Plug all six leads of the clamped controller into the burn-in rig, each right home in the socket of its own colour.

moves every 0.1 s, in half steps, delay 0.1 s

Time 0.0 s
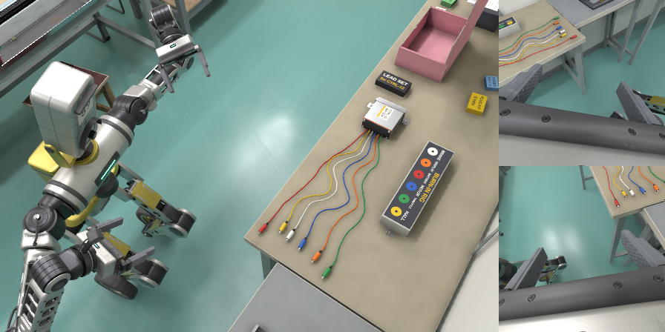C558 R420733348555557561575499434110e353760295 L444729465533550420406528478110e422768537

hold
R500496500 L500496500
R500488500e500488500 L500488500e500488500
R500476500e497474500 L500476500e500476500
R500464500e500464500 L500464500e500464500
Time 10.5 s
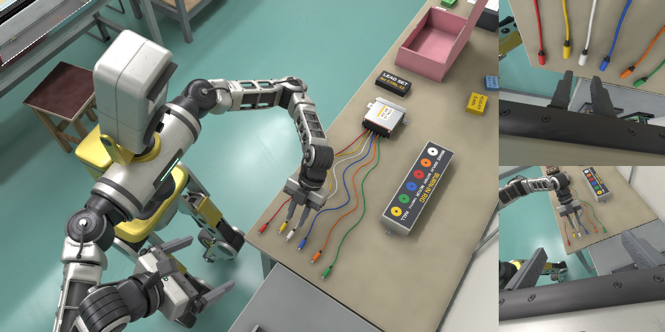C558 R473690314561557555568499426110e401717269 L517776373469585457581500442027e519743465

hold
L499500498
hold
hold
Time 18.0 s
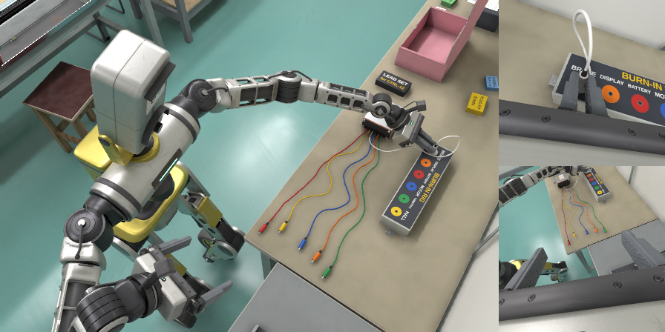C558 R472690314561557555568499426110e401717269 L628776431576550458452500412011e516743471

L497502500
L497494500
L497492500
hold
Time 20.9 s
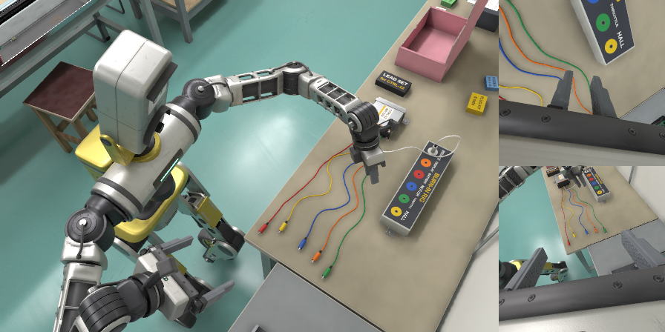C558 R473690314561557555568499426110e401717269 L569761394518595475525471408027e523732464

L429510424493482532500
L432512424493482532500
L435514427493480532500
L439518431495480534500
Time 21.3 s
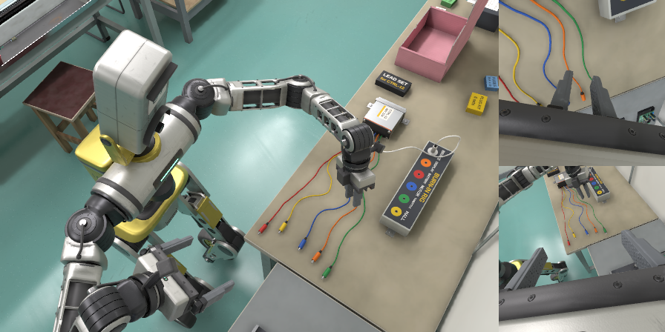C558 R473690314561557555568499426110e401717269 L554763378499596471544475414027e525735453

L445522436493480532500
L449524441493480532500
L454526447493480532500
L461530452493480532500
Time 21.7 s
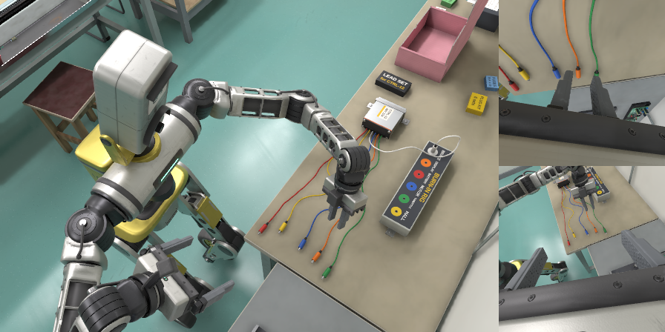C558 R473690314561557555568499426110e401717269 L543767366483593467559483421027e525739447

L467532462494482529500
L475532471495484528500
L484528482495486522500
L491520489496488517500
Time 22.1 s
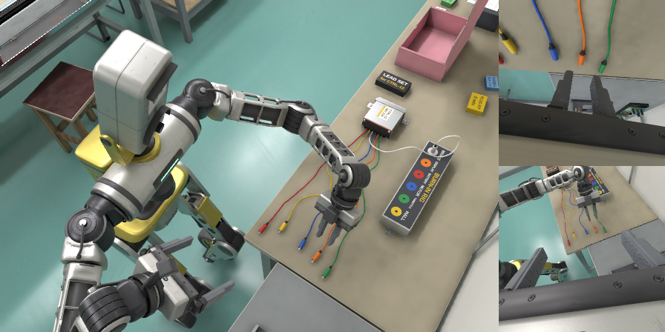C558 R473690314561557555568499426110e401717269 L535775357467585459573496432027e522746442

L496514495496492511500
L499506498
hold
hold
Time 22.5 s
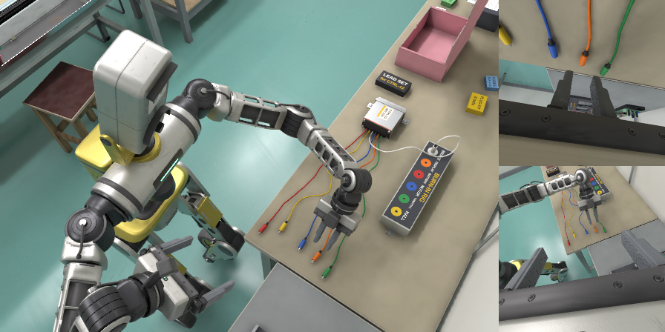C558 R473690314561557555568499426110e401717269 L534777356463582456576500436027e522748442

L495512494
L490528488502502499500
L487540485
L488544486
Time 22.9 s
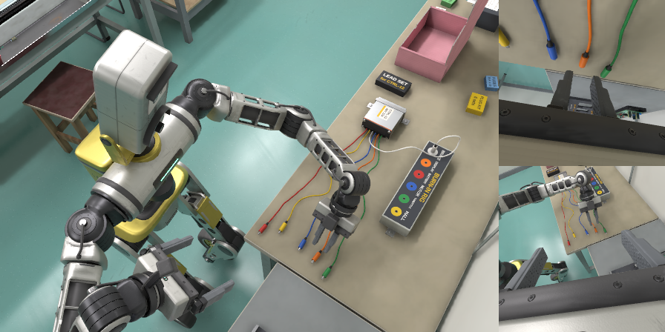C558 R473690314561557555568499426110e401717269 L533780355463582456576500435027e521749441

L489542491
L495534494
L497522497
L499514498
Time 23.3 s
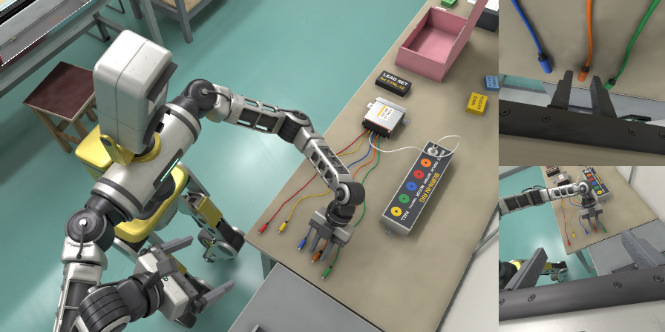C558 R473690314561557555568499426110e401717269 L531789352463582457576500435027e519753440

hold
hold
L499502498500500500473
hold
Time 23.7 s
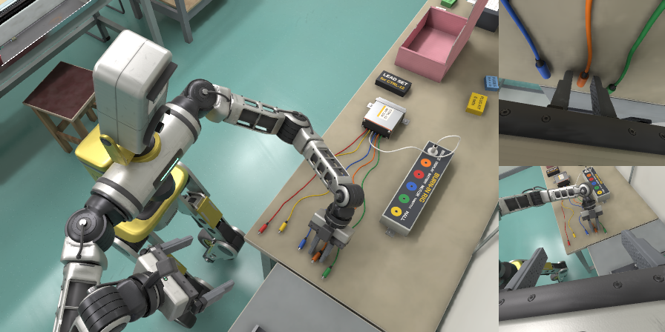C558 R473690314561557555568499426110e401717269 L531790352463582457576500435027e519753440

hold
hold
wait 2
L504490505500504494500
L509478511502508487500
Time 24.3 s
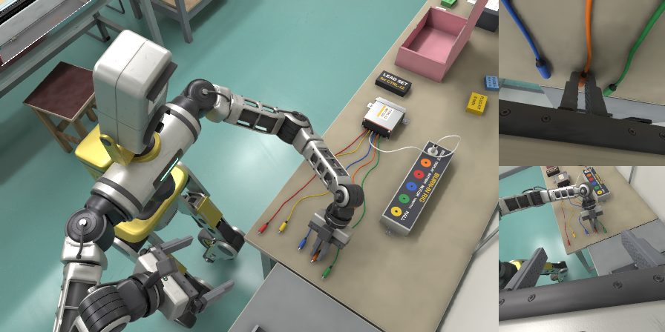C558 R473690314561557555568499426110e401717269 L531789352464583457575499434011e519753440

L518462524504512480500
L525454542505516475500
L538450560504520470500
L547452576505522469500
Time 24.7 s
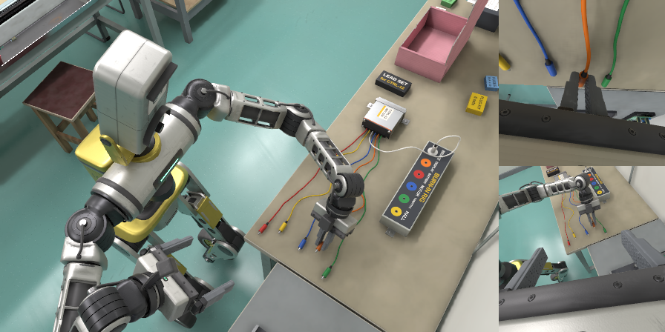C558 R473690314561557555568499426110e401717269 L535782359473588462568490427011e521748443

L553454583506520471500
L557460588505520472500
L560466591505520472500
L563468591505518472500
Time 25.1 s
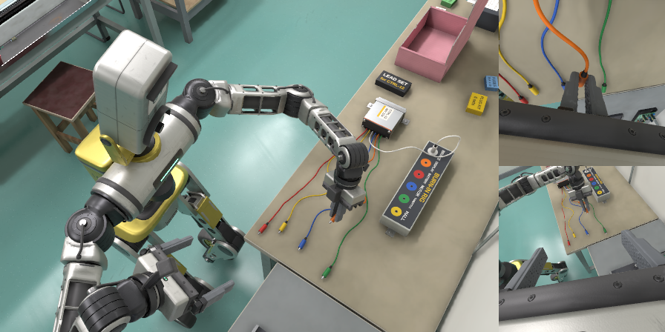C558 R473690314561557555568499426110e401717269 L547772377488594468552479417011e523740455

L567472590505518472500
L568476589505518472500
L571478589505518472500
L574480587504518470500
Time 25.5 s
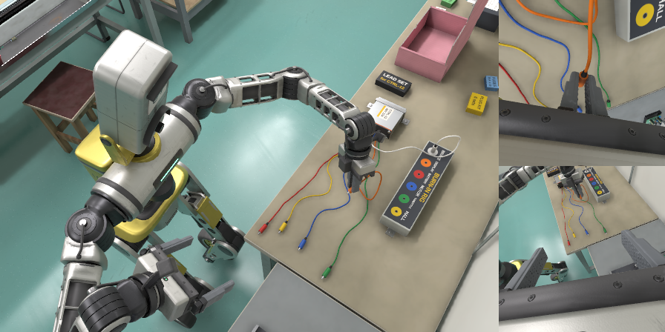C558 R473690314561557555568499426110e401717269 L563766398506596472533472410011e520733470

L577484584504520470500
L577488581505520469500
L578490573507520468500
L577494565505522466500
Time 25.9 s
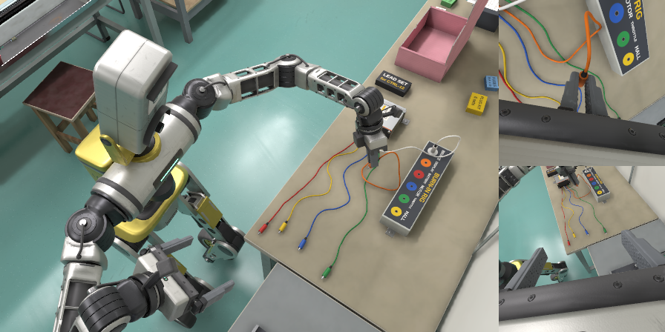C558 R473690314561557555568499426110e401717269 L578763414521594473516470406011e517731476

L577496555505522466500
L576498546505520466500
L571502534505520469500
L566506525505522469500
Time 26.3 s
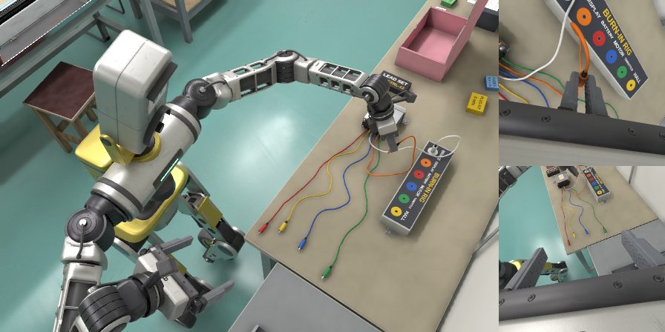C558 R473690314561557555568499426110e401717269 L594762425538588472494472404011e515730480

L563508515505522466500
L559508505505520466500
L554510496505520466500
L549512490504522468500
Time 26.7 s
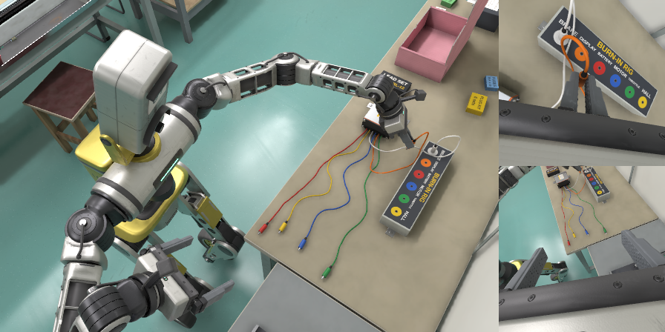C558 R473690314561557555568499426110e401717269 L609765427555577467471481406011e516732479

L545512485504522468500
L540512482504520468500
L531512478505518469500
L524512482505516475500
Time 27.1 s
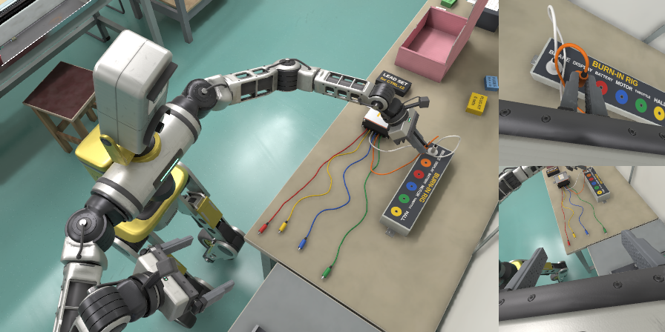C558 R473690314561557555568499426110e401717269 L617767424565565461455491411011e516735477

L518508487503514479500
L511504491503510485500
L505502496501504492500
hold
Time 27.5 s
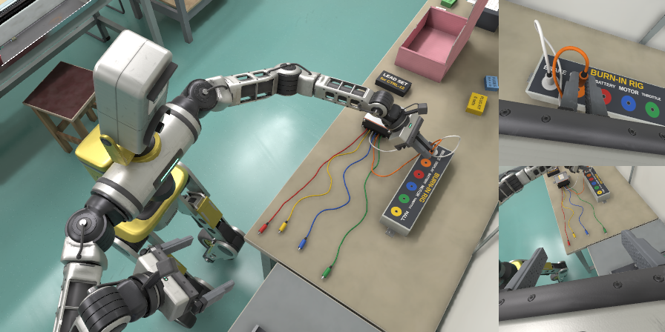C558 R473690314561557555568499426110e401717269 L620768421570557457447501415011e516738475

hold
hold
L498512501
L498520501501502502500
L499524498
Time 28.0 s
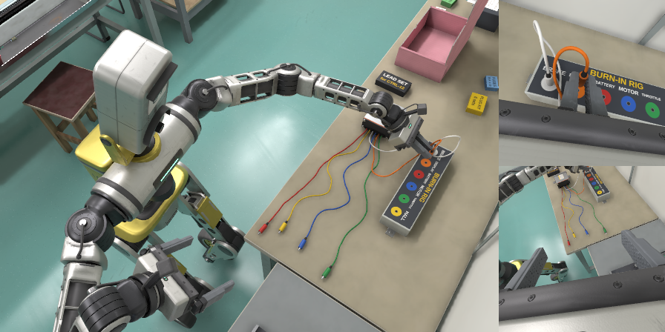C558 R473690314561557555568499426110e401717269 L620769421570556456447500415011e516739475

L499518498
L499516498
L500516500
L500522500
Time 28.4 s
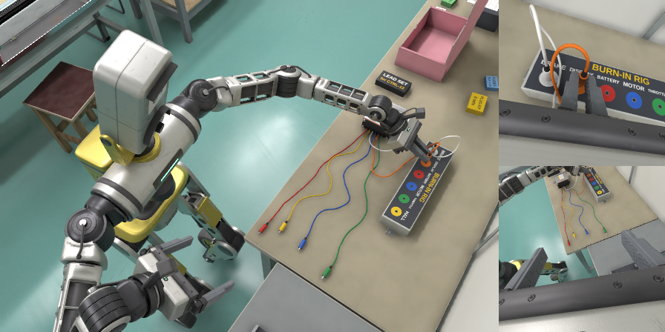C558 R473690314561557555568499426110e401717269 L620773421569557456446500416011e516740474

L498530501
L498538501
L498544501
L498542501
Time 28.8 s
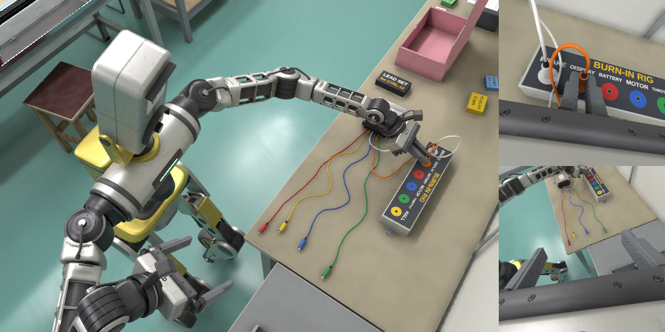C558 R472690314561557555568499426110e401717269 L620776421571554455446500416011e515742474

L496538501504500507500
L496526501
L496514501
L497504500
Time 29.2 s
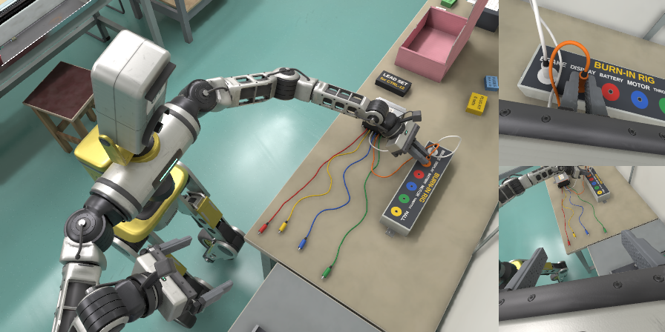C558 R472690314561557555568499426110e401717269 L620776421572553455447500415011e515742474

L497494500
L497492500
hold
hold
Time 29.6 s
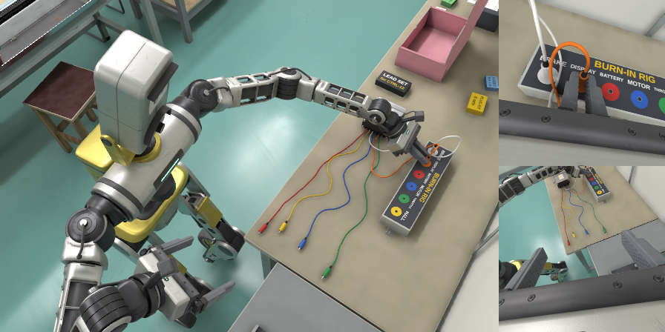C558 R473690314561557555568499426110e401717269 L620776421569557456447500416011e516741474

L497492500500500500516
hold
hold
hold
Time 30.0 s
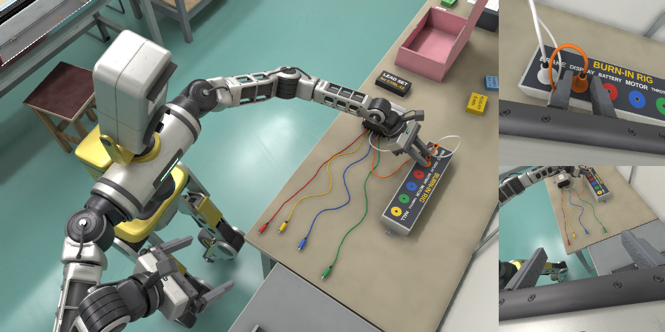C558 R473690314561557555568499426110e401717269 L620775421570557456447500415027e516741474

L497498503500498503500
L490490506498496507500
L481482508498492513500
L471478509497488518500
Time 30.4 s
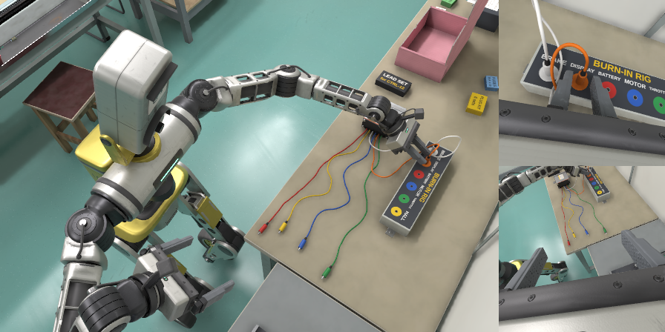C558 R473690314561557555568499426110e401717269 L618774422568559457448498414027e515740475

L455474509497482524500
L440470504495480528500
L428470499494478529500
L421472491495478531500
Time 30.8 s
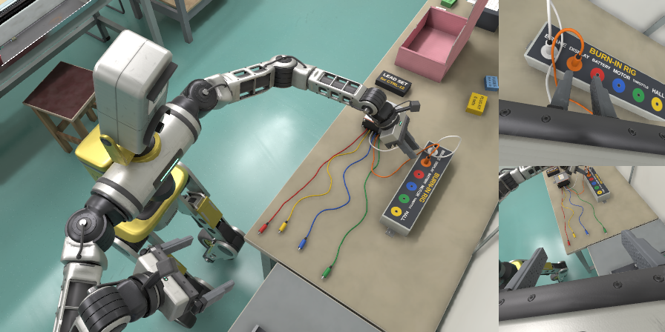C558 R473690314561557555568499426110e401717269 L608768423562570464461487409027e513735481

L416476485495480531500
L408478479495480531500
L401482474493478532500
L399484468493478532500
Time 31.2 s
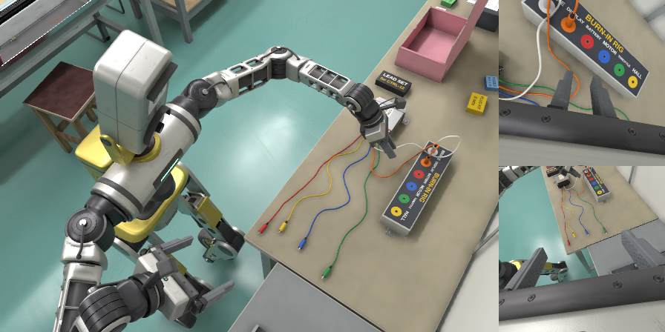C558 R473690314561557555568499426110e401717269 L589763420551581470480477405027e511731486

L398488464496480532500
L394490459496480532500e506492495
L393494458495480531500
L393496455493480532500
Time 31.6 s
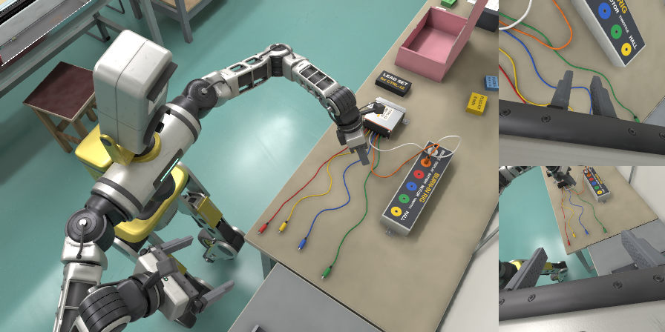C558 R473690314561557555568499426110e401717269 L567760413536590474501472404027e511729487

L393498452493480532500
L395502451495480531500
L395504451495480531500
L395508451493480532500
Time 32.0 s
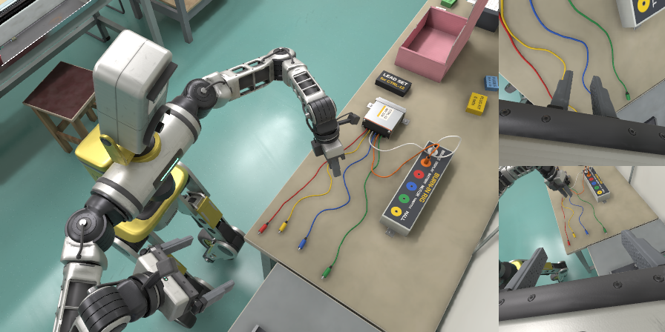C558 R473690314561557555568499426110e401717269 L542760402518595475525471408027e514731482

L399510450493478532500
L402514450495478534500
L407516453496480532500
L413520456495480531500
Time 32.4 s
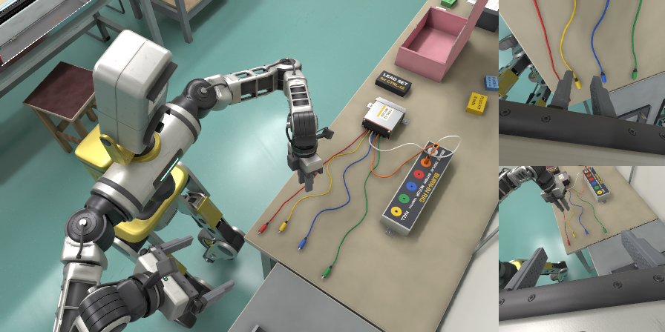C558 R473690314561557555568499426110e401717269 L521763392499596473545476414027e517736474

L419522458495478531500e508520475
L426524460493478532500
L436526463493478532500
L444532469495478531500
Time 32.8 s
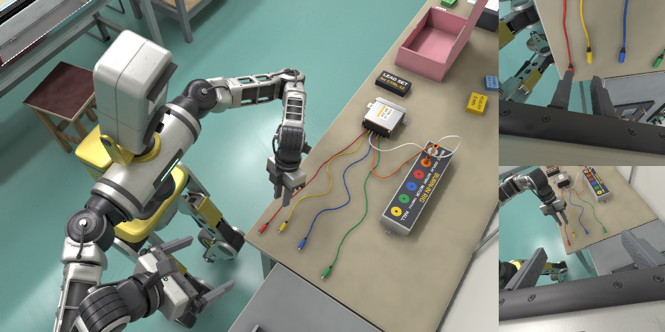C558 R473690314561557555568499426110e401717269 L505768383483593467563485424027e518741469

L455532475496480530500
L467532480495482528500
L480528486495484522500
L489522491496488517500
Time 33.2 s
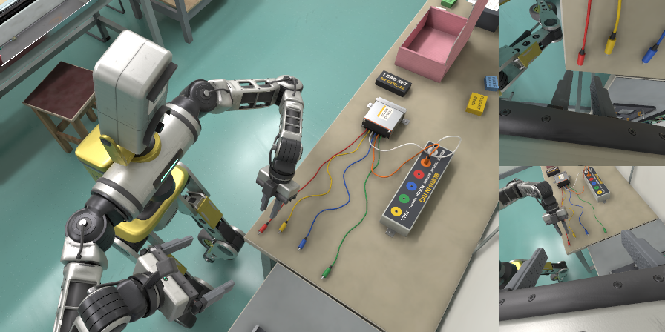C558 R473690314561557555568499426110e401717269 L497775379470587461575497434027e515747470

L495514497498492510500
hold
L500502500
hold
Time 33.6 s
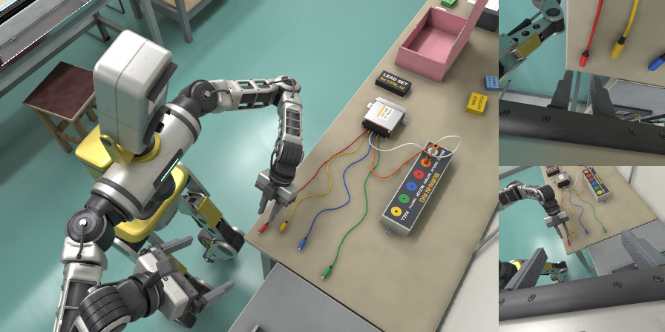C558 R473690314561557555568499426110e401717269 L497777378467585459577499436027e514748471

hold
L498514494500502500500
L492528488
L488540486501502502500
L490544488
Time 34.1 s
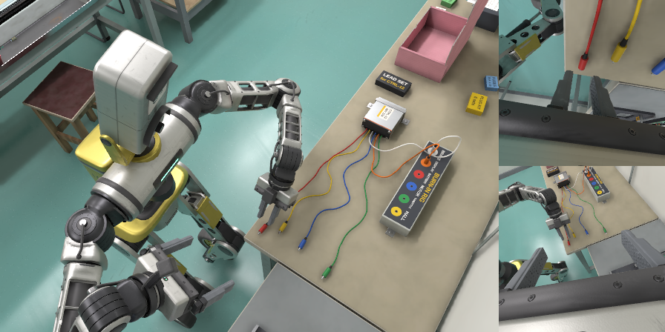C558 R473690314561557555568499426110e401717269 L496781377467585460577500436027e514749470

L492542491
L495534494
L497522497
L500514497
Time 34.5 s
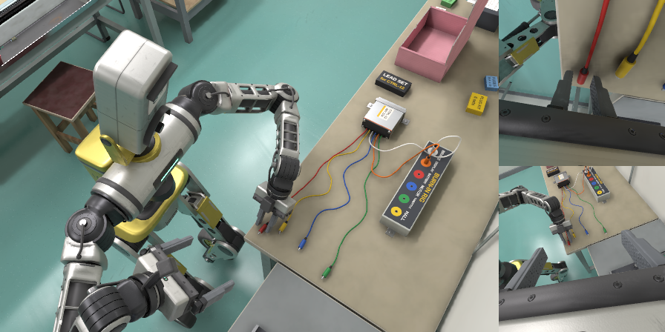C558 R473690314561557555568499426110e401717269 L494789375466585460576500435027e512754468

L500506500
hold
hold
L500502500500500500473
hold
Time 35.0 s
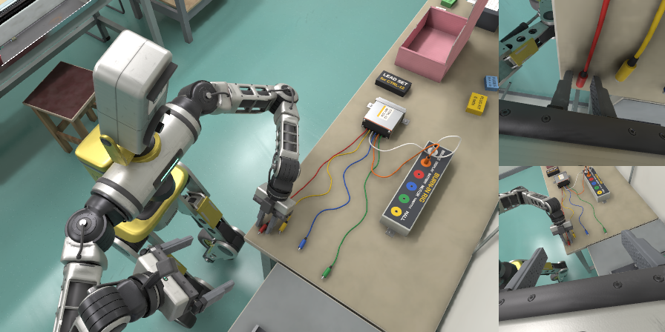C558 R473690314561557555568499426110e401717269 L494790375466585460576500435025e512754468

hold
hold
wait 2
L504490505500504494500
L511478509502510487500
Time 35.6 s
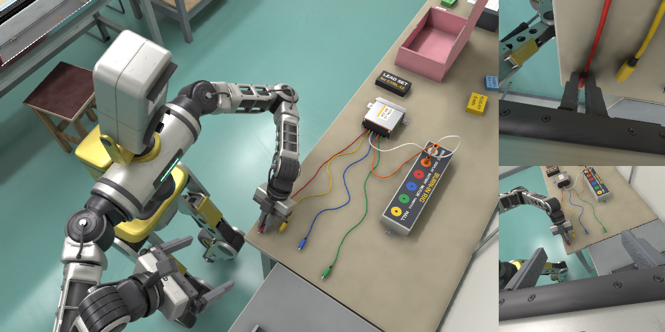C558 R473690314561557555568499426110e401717269 L494790375466585460576500435011e512753468

L524464519503514479500
L536454530503516473500
L554450541504520470500
L567450550504522470500
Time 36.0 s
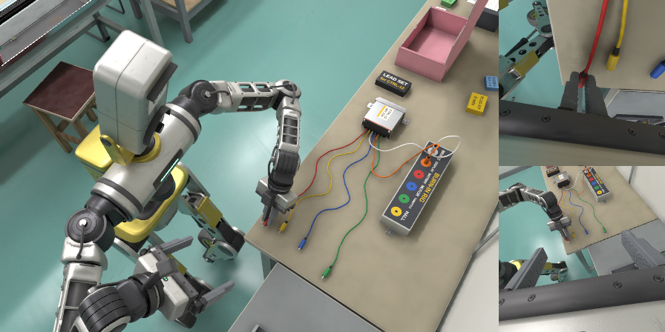C558 R473690314561557555568499426110e401717269 L500782380477591465568489427011e515747470

L579454559505522469500
L587460562505520469500
L592464561504520470500
L596468560504520470500
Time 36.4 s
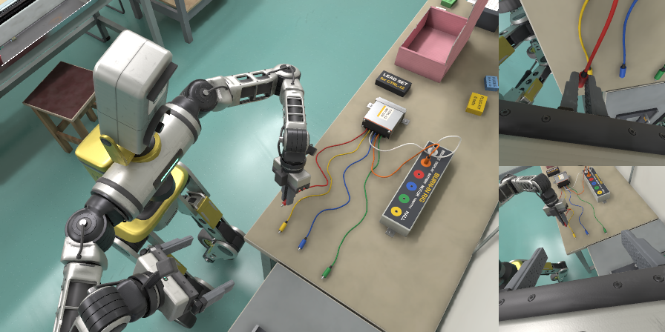C558 R473690314561557555568499426110e401717269 L517772392493595470552478417011e514737479

L598472559505520472500
L599476557505518472500
L602480555504518470500
L605482552505520469500
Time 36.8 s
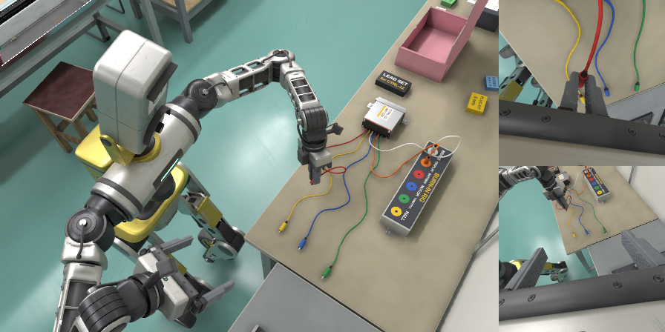C558 R473690314561557555568499426110e401717269 L536767403506596473536472411011e511732485

L607484548505520469500
L609486544504520468500
L608490539504522468500
L605494534504522468500
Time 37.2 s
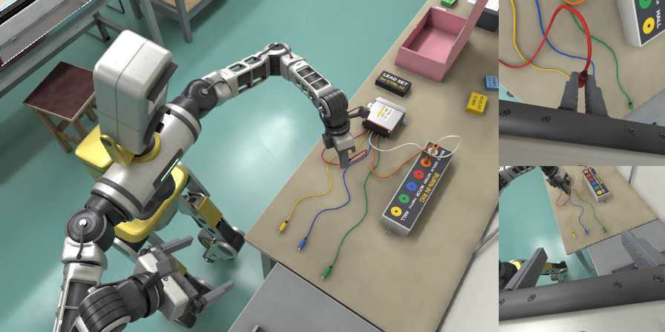C558 R473690314561557555568499426110e401717269 L561763415526593473513469406011e509729488

L602496523504522468500
L598500516505522466500
L592502508504522465500
L585506501503522466500
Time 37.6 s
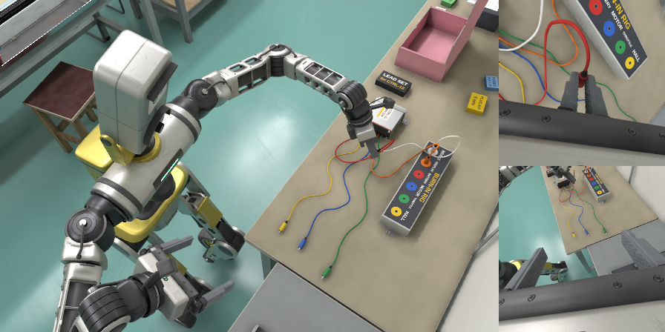C558 R473690314561557555568499426110e401717269 L583763420542586470491472405011e511731486

L577508495504522468500
L572510488504522468500
L564512482505522466500
L554514477504522465500
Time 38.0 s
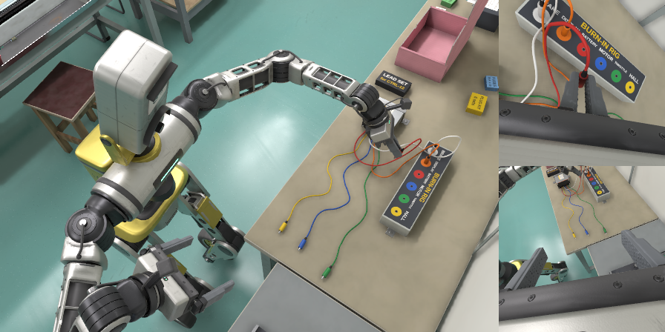C558 R473690314561557555568499426110e401717269 L598764419555576465472478407011e512733483

L546514474503522466500
L540514473502522469500
L533512474504522470500
L524512479503518473500
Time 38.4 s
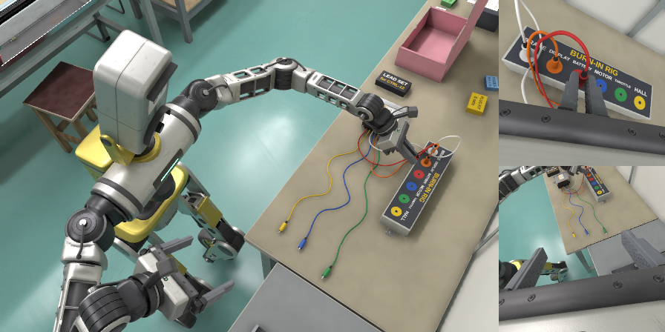C558 R473690314561557555568499426110e401717269 L608766414565563458453489412011e514737479

L517508486503514479500
L511506491503510485500e502498499
L506504495e500498500
hold
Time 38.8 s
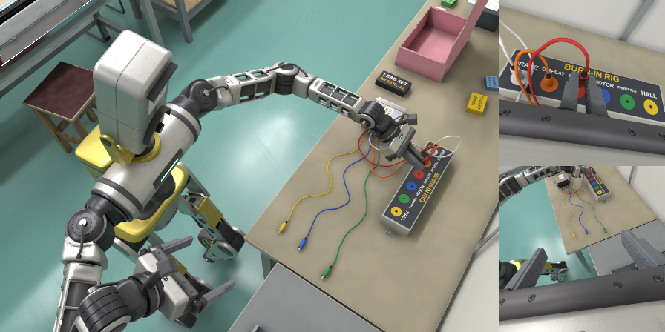C558 R473690314561557555568499426110e401717269 L613769411570553451443501418011e514739478

hold
hold
L500508500
L498518501499502498500
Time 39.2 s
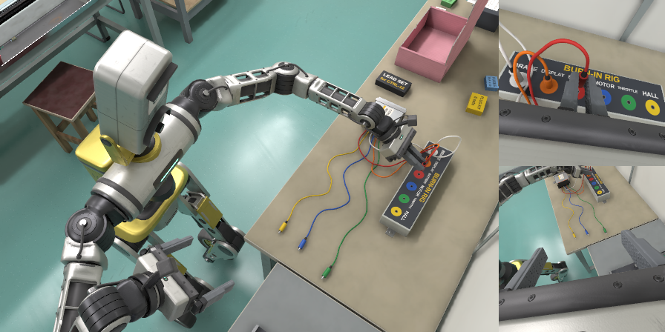C558 R473690314561557555568499426110e401717269 L613769411570552451443501418011e514739477

L497522500
L500518500
L500516500
L500516500
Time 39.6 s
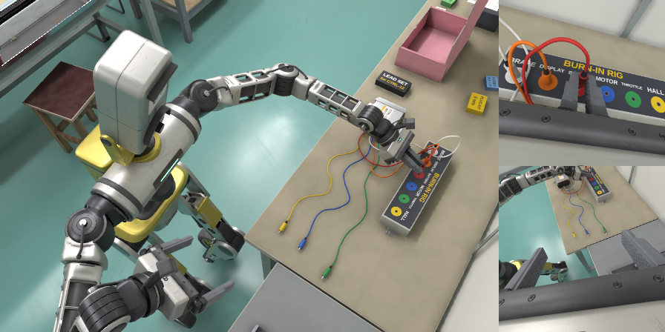C558 R473690314561557555568499426110e401717269 L613773411570552450442500419011e514741477

L498522501
L497528500
L497538500
L497544500501500504500
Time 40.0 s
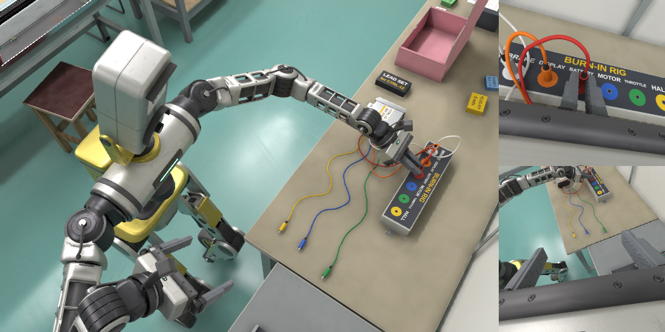C558 R472690314561557555568499426110e401717269 L612775411571550450442501418011e513742477

L497542500
hold
L496524501
L497512500
